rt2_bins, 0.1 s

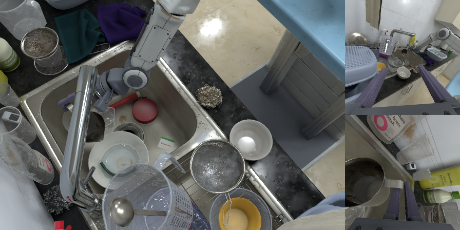R 975 -285 47, 79 -38 -48, 15 -65 75, 9. L 464 317 294, 71 -65 -27, -55 -75 37, 80. Camera 944 184 825, -23 -32 -92, -82 57 1

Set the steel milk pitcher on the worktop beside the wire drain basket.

0 121 131 130 132 129 126 255 128 128 128 128 128 128 0
